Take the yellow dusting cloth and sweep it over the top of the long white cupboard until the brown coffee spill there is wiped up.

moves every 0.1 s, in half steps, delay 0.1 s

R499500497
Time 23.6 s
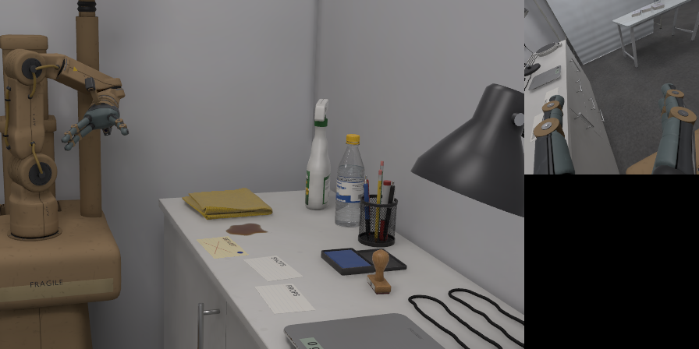C514 R416586657505529404403523502106t500437622i510562623m490562623e373554679

R503502502503498507500
R511506512508494517500
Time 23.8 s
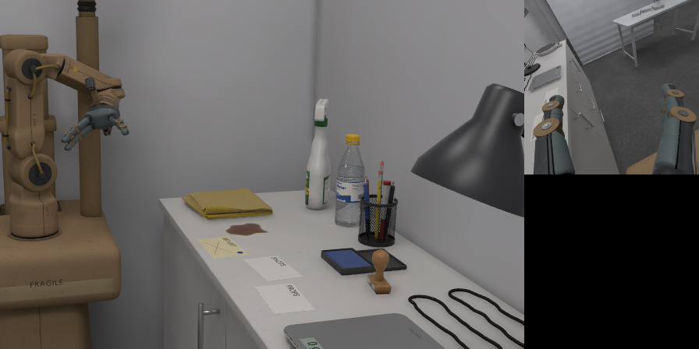C514 R416587657505529404403522502106t500437622i510562623m490562623e374554679

R522512521512490529500
R532516531516484541500
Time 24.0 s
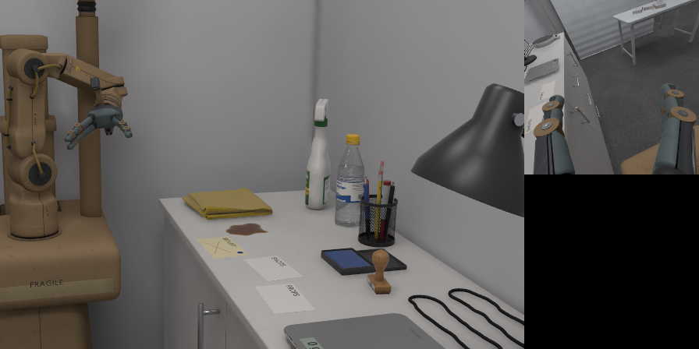C514 R418588659505533406401514499106t500437622i510562623m490562623e375554680

R539520540520478549500
R544524546525472552500
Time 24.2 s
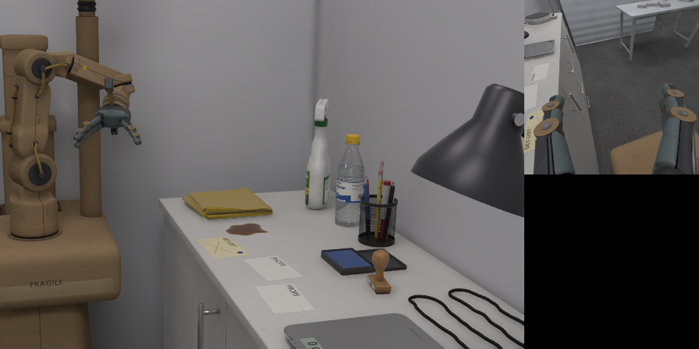C514 R422590664505540409400496493106t500437622i510562623m490562623e378554682

R550524552530468553500
R552524553531462551500
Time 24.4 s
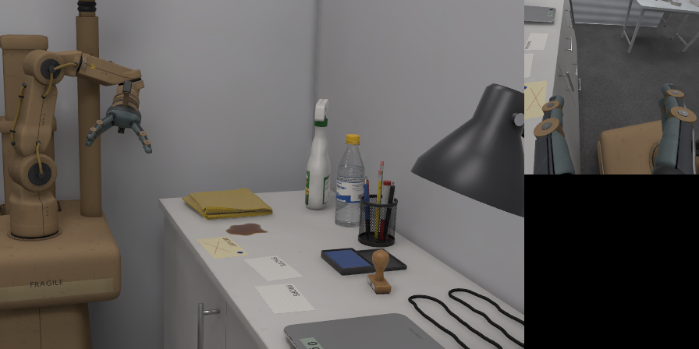C514 R428593669505550414404477482106t500437622i510562623m490562623e382555685

R552526556531458547500
R551528557535456542500
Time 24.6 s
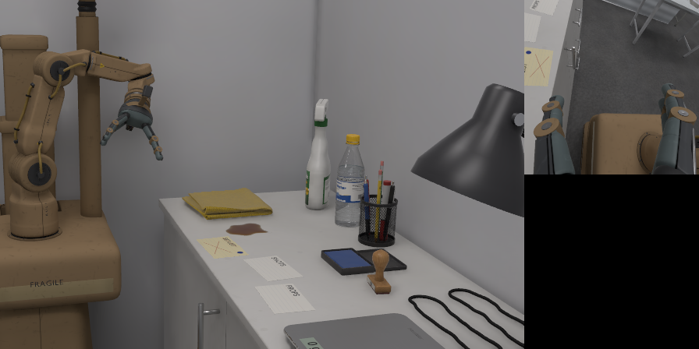C514 R434596676505561421414462465106t500436622i510562623m490562623e386556688

R554526557535452537500
R557526559537448531500
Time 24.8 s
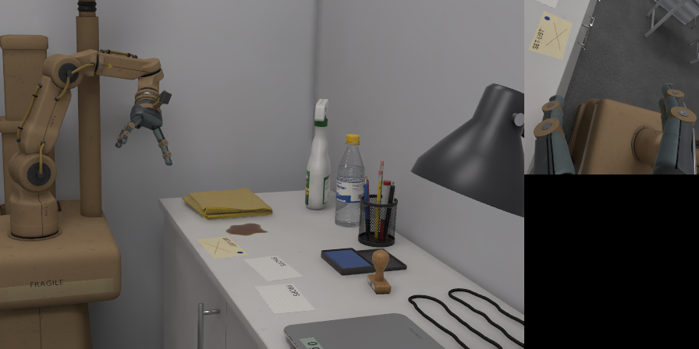C514 R440599683507572431428456446106t500436622i510562623m490562623e390557691

R558526564539444525500
R560524565537442520500
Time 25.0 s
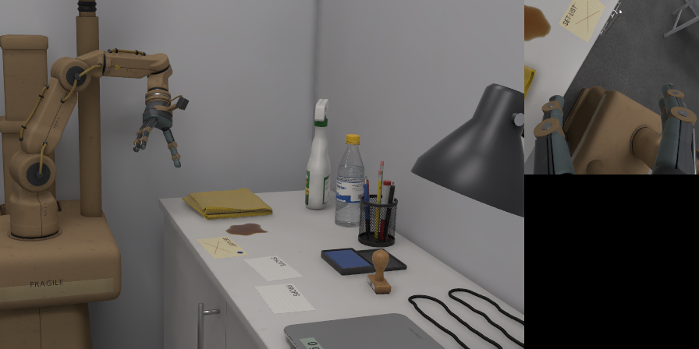C514 R447603690510582444446457428106t500436622i510563623m490563623e394559693

R560522565537440512500
R562520567537440505500
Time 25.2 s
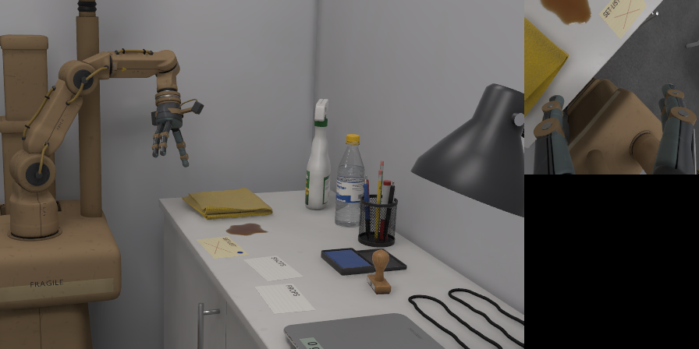C514 R454606698515590458467465413106t500436622i510563623m490563623e398561694

R562518567534440499500
R562518567534440491500
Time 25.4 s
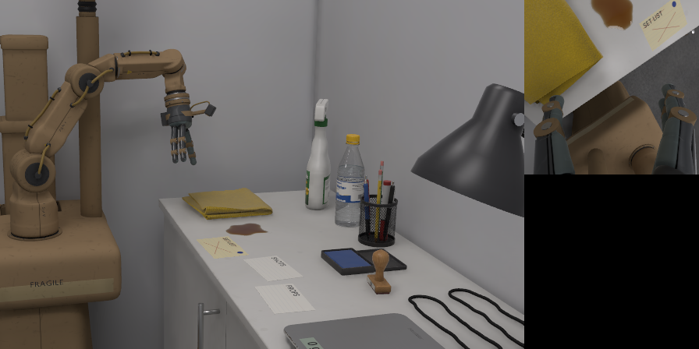C514 R461608706521594474489476404106t500436622i510563623m490563623e401563695

R559514563533446486500
R557510556529452481500
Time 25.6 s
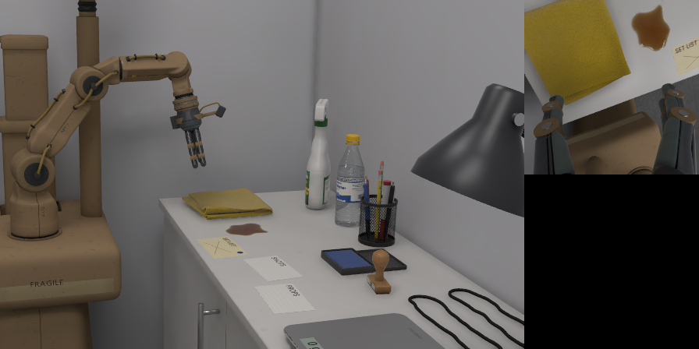C514 R468610714528596491510488401106t500436622i510563623m490563623e404564695

R547508545522460481500
R533504534516472482500
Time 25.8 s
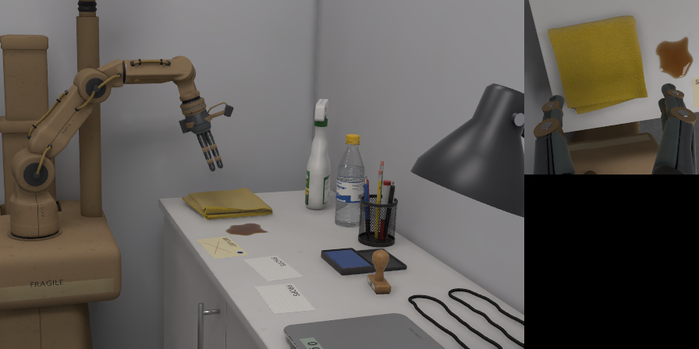C514 R474612720534594506526496404106t500436622i510563623m490563623e406565694

R520500520510484488500
R507498507506494494500
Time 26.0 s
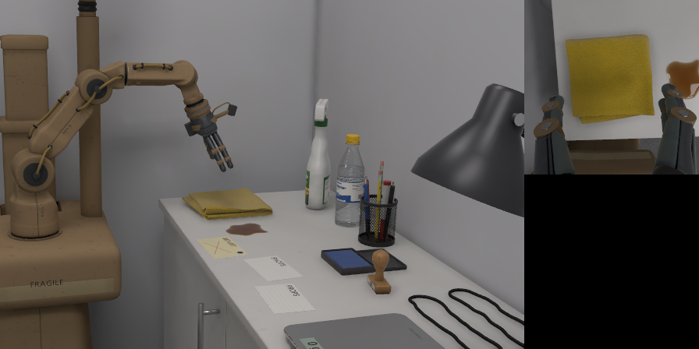C514 R477612724538591513534499406106t500436622i510563623m490563623e407566694

hold
hold
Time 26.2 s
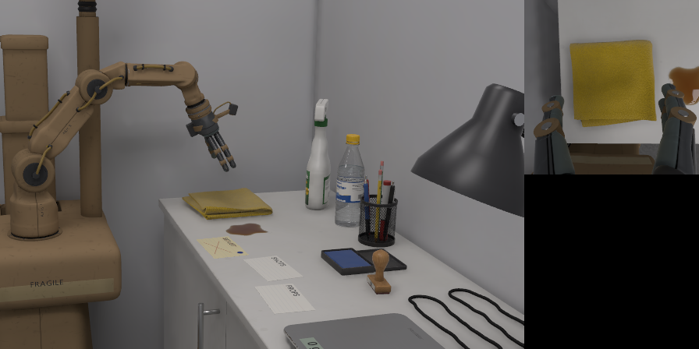C514 R478612724539591515536500407106t500436622i510563623m490563623e407566694

hold
hold
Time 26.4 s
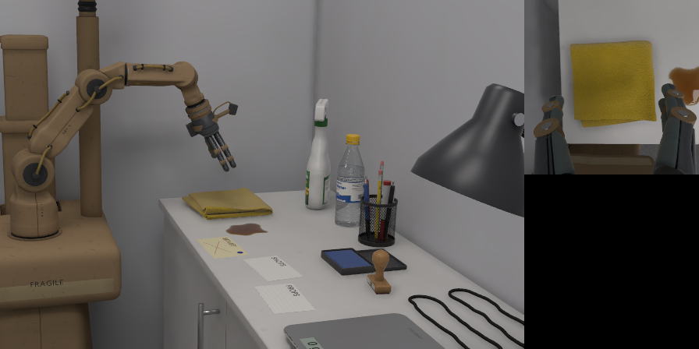C514 R478612724539591515536500407106t500436622i510563623m490563623e407566694

R498500496
R496500495
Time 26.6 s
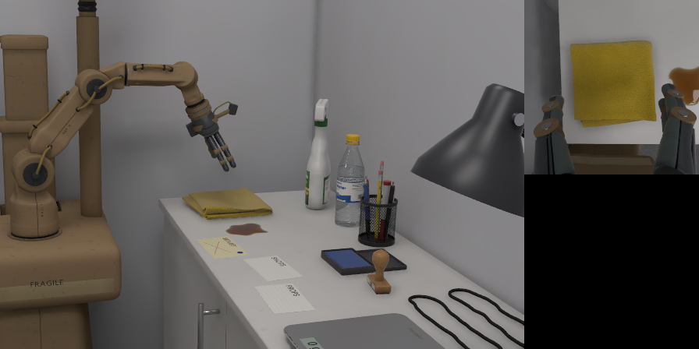C514 R478612724539591515536500407106t500436622i510563623m490563623e407566694

hold
hold
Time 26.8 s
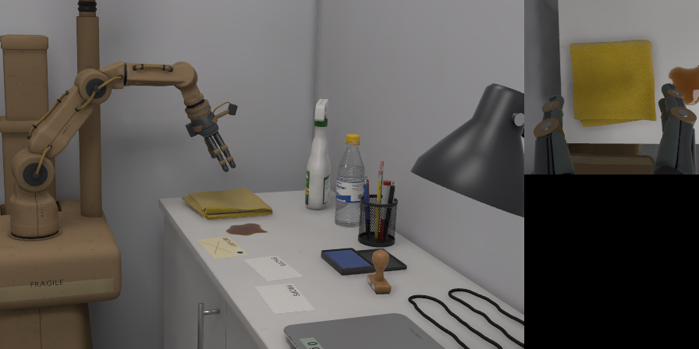C514 R478612724539591515536500407106t500436622i510563623m490563623e406565694

R498502496
R492518495500498500500t500505500i500495500m500495500
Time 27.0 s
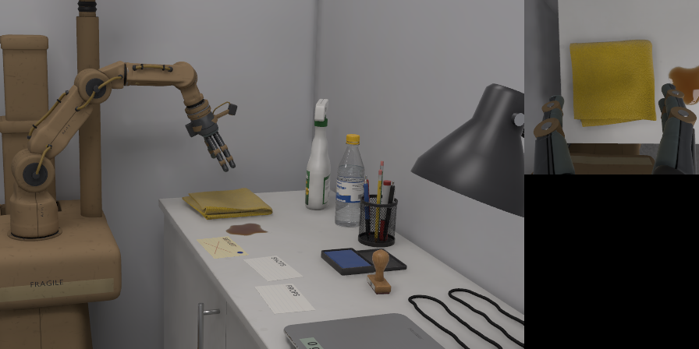C514 R478612724539591515536500407106t500436622i510563623m490563623e406565694

R487536491
R480558490
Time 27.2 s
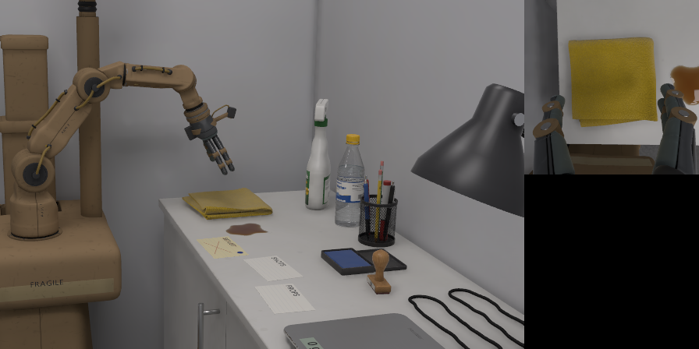C514 R477615724539591515536500407106t500439623i510560624m490560624e406565693

R474572488t500504500i500496500m500496500
R477564487500498500500t500504500i500496500m500496500
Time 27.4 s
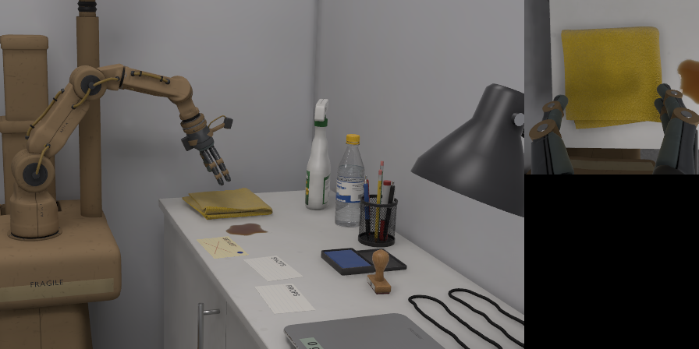C514 R475623723539591516536500407102t500441622i510557623m490557623e404563692

R485550490t500508502i500494501m500494501
R492540495t500500499i500499500m500499500
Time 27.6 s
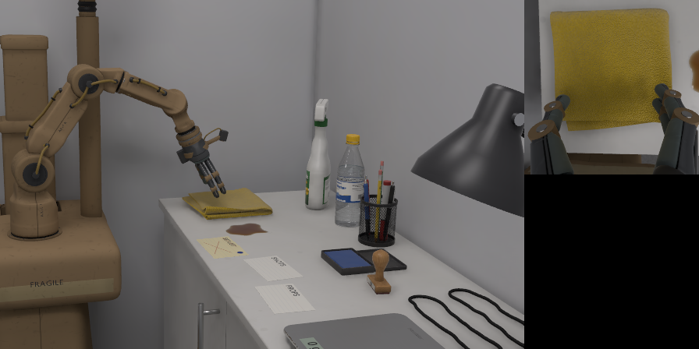C514 R473629722539590516537500407096t500444623i510554624m490554624e403563692

R495534497t500504501i500496501m500496501
R497532498t500514502i500488502m500488502
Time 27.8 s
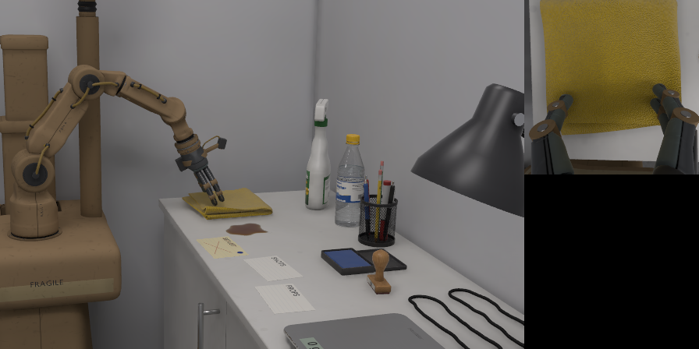C514 R472634722539591516537500407092t500446623i510553624m490553624e403563692

R498528496t500501500i500499500m500499500
R498516496t500496499i500504499m500503499
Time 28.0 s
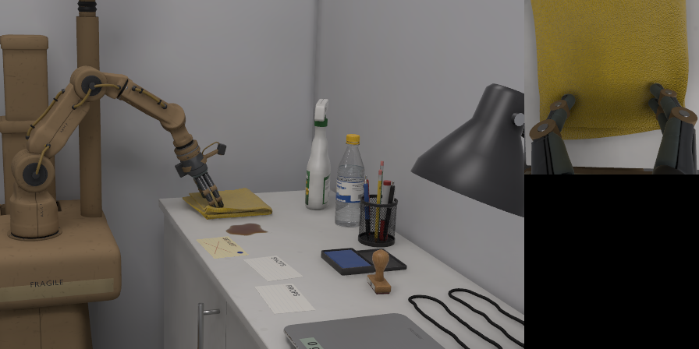C514 R472637722539591516537500407082t500452624i510547625m490550624e404564693

Rt500491497i500507498m500505498
Rt500492498
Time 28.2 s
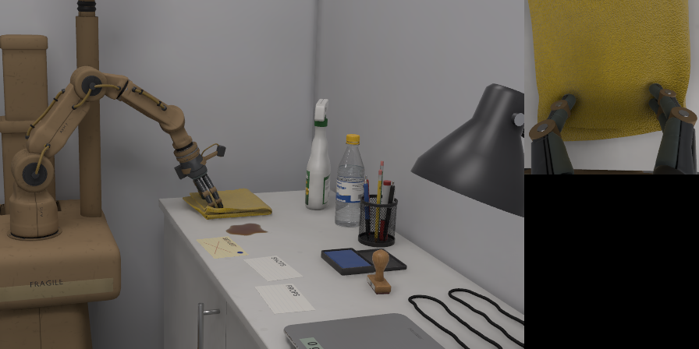C514 R472638721540590515537499407088t500449623i510551624m490552624e405564693

Rt500494498m500504499
Rt500502499i500499500m500498500
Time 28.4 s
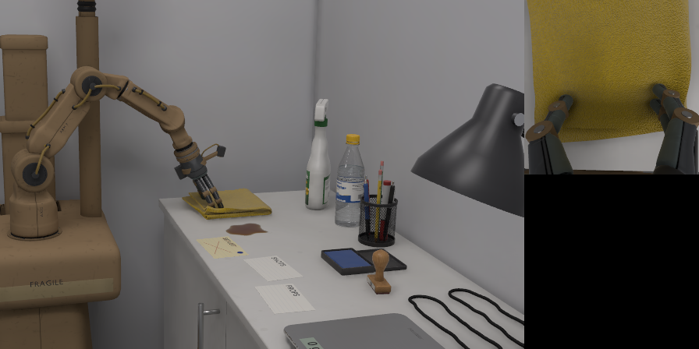C514 R472638721540590515537499407092t500446622i510553623m490552623e405564693

Rt500510500i500492500m500492501
Rt500513500i500488500m500487500
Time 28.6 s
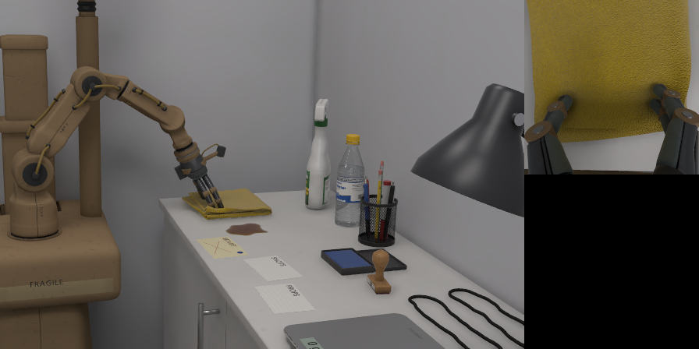C514 R472638721540590515537499407091t500447622i510553623m490552623e405564693

Ri500489500m500486501
R498504499t500508500i500489500m500486501
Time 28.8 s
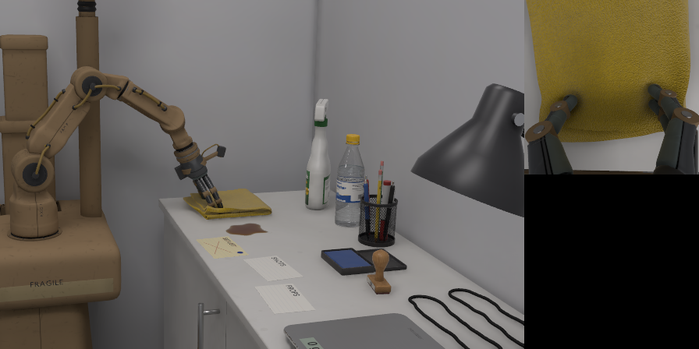C514 R472638721540590515537499407079t500454622i510545623m490549622e405564693

Ri500488500m500485501
Rt500505500i500488500m500486501
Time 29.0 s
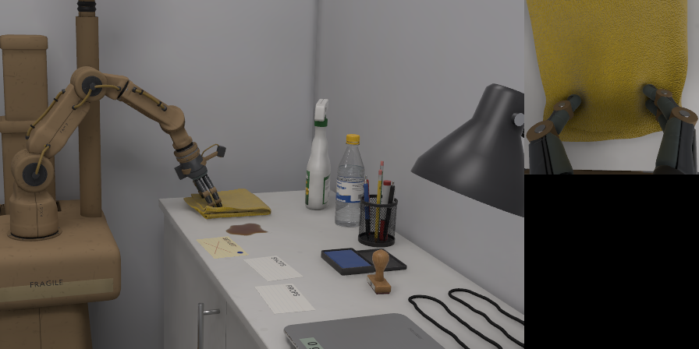C514 R472638721540591515537499407071t500457622i510540623m490546622e405564693

Rt500506500i500488500m500486501
Rt500508500i500495500m500487501
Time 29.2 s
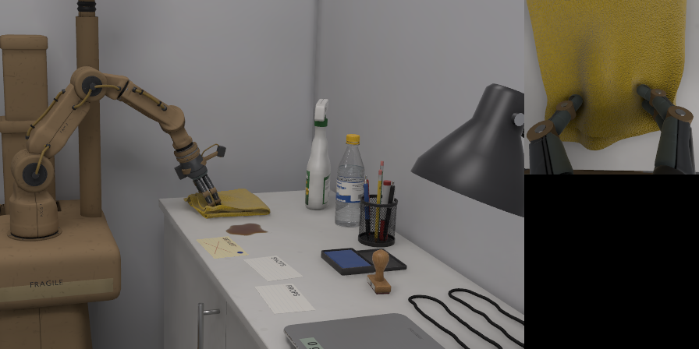C514 R472638721540591515537499407064t500459622i510533623m490541622e405564693

Rt500508500i500495500m500487501
Rt500508500i500496500m500496501
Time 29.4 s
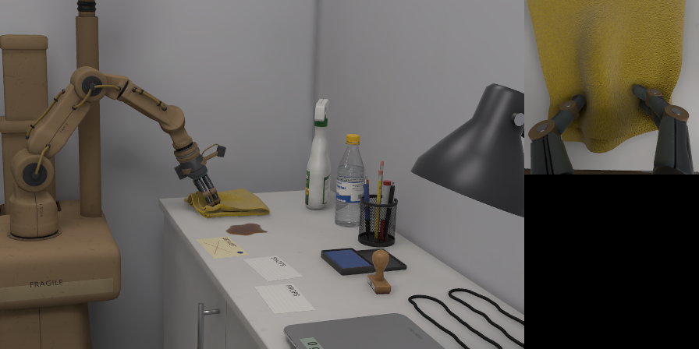C514 R472638721540591515537499407057t500463622i510530623m490538623e405564693

Rt500509500i500496500m500501500
Rt500505500m500501500
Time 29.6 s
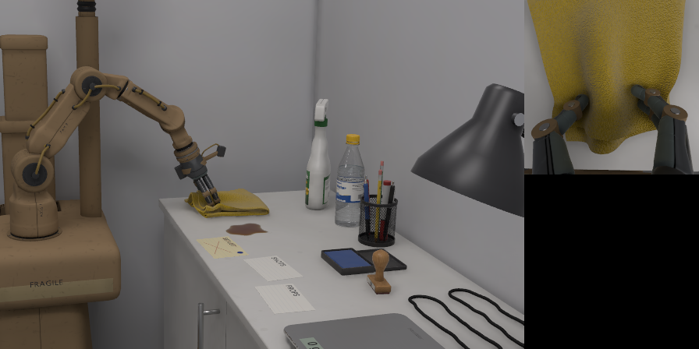C514 R472638721540591515537499407051t500467622i510528623m490537623e405564693

Rt500505500
Rt500506499i500494499m500494501
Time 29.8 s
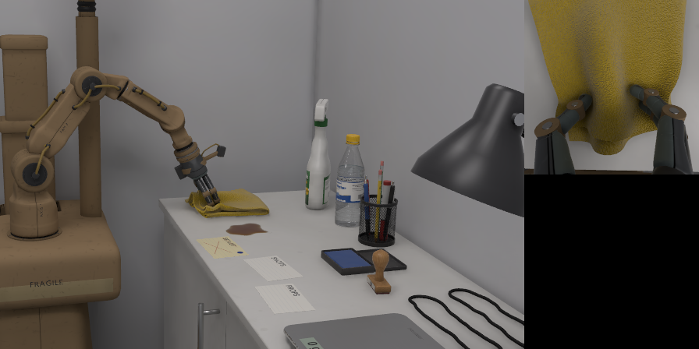C514 R472638721540591515537499407049t500470622i510527624m490539622e405564693

Rt500520495i500484496m500482499
Rt500532487i500474491m500471495
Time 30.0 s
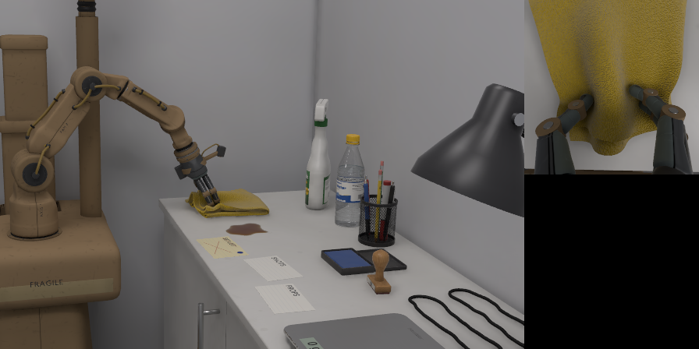C514 R472638721540591515537499407045t500473622i510525623m490538622e405564693

Rt500531485i500474490m500469493
Rt500524488i500478491m500474493
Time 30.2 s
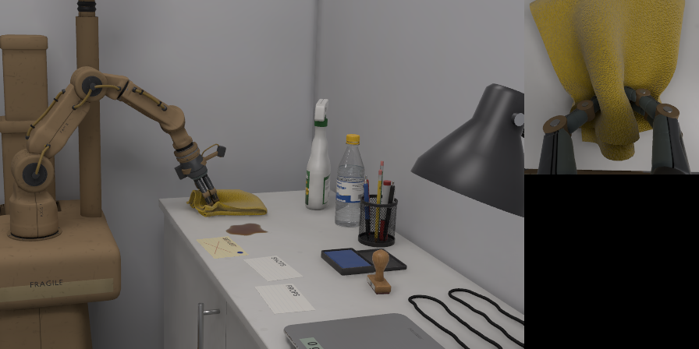C514 R472638721540591515537499407019t500487618i510515620m490525621e405564693

Rt500523488i500477491m500479494
Rt500523487i500476490m500480494
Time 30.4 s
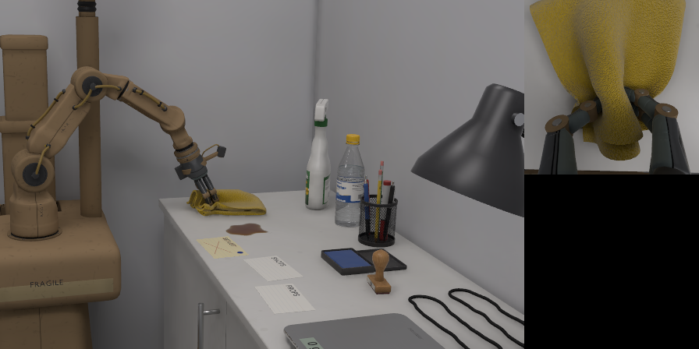C514 R472638721540591515537499407015t500488618i510514620m490520620e405564693

Rt500524486
Ri500476490m500480494
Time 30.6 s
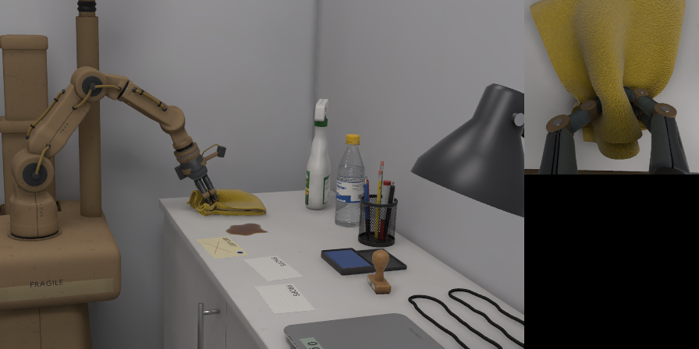C514 R472638721540591515537500407014t500488618i510514621m490519620e405564693

Ri500476489m500480493
Rt500525485i500475489
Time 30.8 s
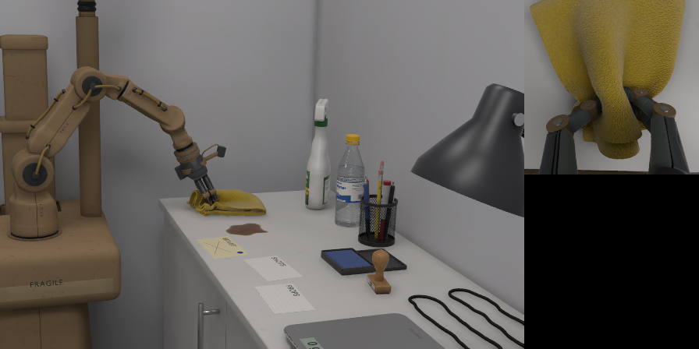C514 R472638721540591515537500407014t500488619i510513621m490518621e405564693

hold
R498502499
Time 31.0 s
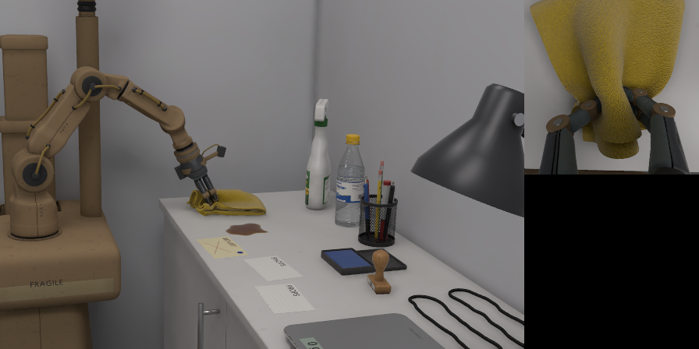C514 R472638721540591515537500407014t500488619i510513621m490518621e405564693

R501492496
R503476492m500480493
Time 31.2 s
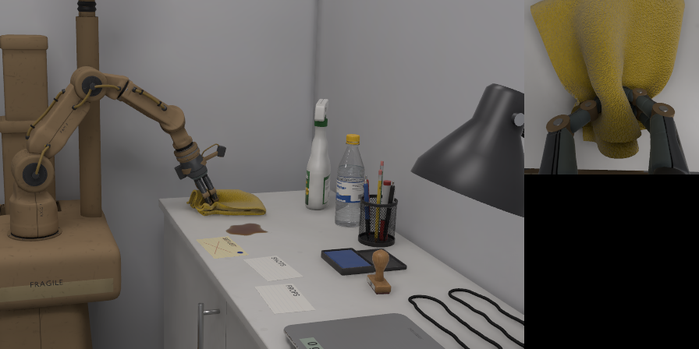C514 R472637721540591515537500407013t500488619i510513621m490518621e405564693

R506462483t500526485
R513454473i500475488
